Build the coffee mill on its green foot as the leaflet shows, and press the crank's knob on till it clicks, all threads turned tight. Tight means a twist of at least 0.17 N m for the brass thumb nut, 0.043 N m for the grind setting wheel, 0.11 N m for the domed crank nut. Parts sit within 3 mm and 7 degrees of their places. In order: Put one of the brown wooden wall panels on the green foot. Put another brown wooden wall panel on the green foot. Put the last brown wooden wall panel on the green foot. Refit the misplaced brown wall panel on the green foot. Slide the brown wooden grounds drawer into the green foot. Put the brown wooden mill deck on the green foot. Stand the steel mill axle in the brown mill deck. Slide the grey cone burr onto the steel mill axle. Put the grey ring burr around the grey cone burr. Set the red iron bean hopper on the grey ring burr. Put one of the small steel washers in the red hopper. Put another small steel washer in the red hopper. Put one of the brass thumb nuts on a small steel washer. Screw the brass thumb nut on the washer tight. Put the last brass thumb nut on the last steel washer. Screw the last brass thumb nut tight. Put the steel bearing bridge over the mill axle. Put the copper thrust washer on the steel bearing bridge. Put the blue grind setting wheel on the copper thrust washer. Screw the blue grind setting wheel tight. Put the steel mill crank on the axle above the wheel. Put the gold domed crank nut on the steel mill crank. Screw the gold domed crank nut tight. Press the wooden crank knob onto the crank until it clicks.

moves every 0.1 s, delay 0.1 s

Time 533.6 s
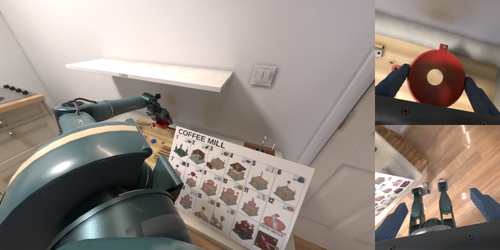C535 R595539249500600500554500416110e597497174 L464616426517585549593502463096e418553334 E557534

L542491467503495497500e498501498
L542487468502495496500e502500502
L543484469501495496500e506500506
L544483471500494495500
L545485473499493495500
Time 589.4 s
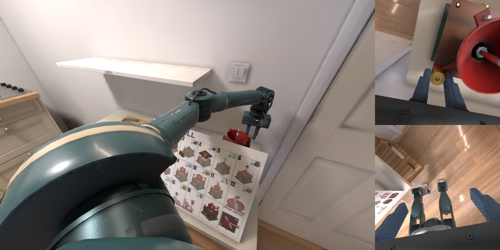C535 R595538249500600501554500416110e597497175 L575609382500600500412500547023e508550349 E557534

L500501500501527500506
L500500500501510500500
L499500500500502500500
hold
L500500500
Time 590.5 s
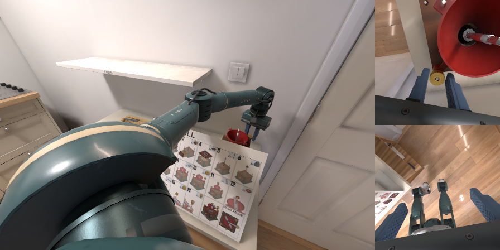C535 R595538249500600501554500416110e596497175 L575609382500600500426500567029e508550349 E557534

L500500500499444500500
L500500500499442500500
L501500500500441500500
L500500500500441500500
L500500500499441500500
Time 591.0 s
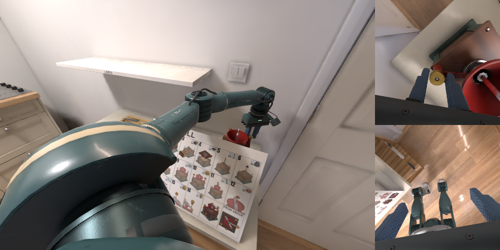C535 R595538249500600501554500416110e597497175 L575609382499600500405499470029e508550349 E557534

L500500500499441499500
L500500500499441499500
L500500501500440500500
L500500500500440500500
L500500499499441500500
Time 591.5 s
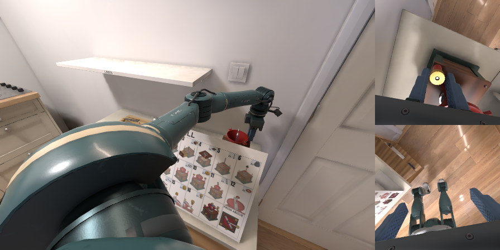C535 R595538249500600501554500416110e597497174 L575609382500600500484500401029e508551349 E557534

L500500500499441500500e500497500
L501500500499441500500
L501499500500441500500
L500500500500441500500
L499501500499441499500
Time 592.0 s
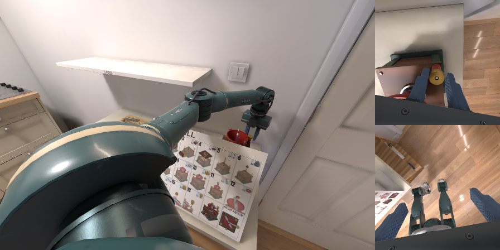C535 R595538249500600501554500416110e596497175 L575609382500600500580500440029e508550349 E557534

L500500500499440499500
L500500500499440500500
L500500500499441500500
L500500500500441500500
L500500500500441500500
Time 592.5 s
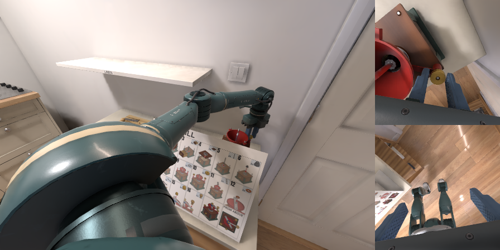C535 R595538249500600501554500416110e596497175 L575609382501600501590499544029e507551350 E557534

L500500500499442500500
L500500500499446500500
L500500500499454500471
L500500500500473500500
L500500500500490500500
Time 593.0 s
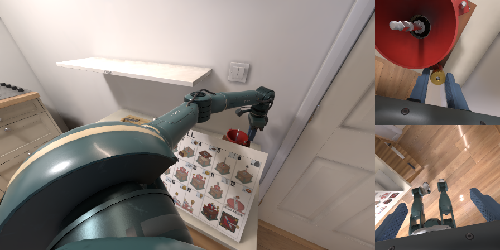C535 R595538249500600500554500416110e596497175 L575609382500600501517499599025e507551349 E557534

hold
hold
hold
L499500499500519500500
L499500500500539500500
L499500500500551501500
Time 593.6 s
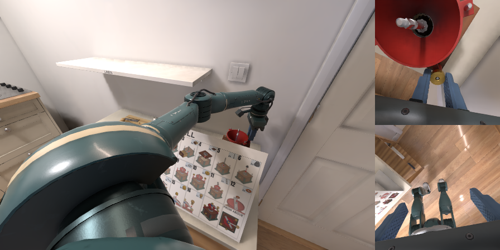C535 R595538249500600500554500416110e596497174 L575609382500600501523499597024e507551349 E557534

L499500500500557501500
L499500500501559501500
L499500500501559501500
L500500500501560500500
L500500500501560500500
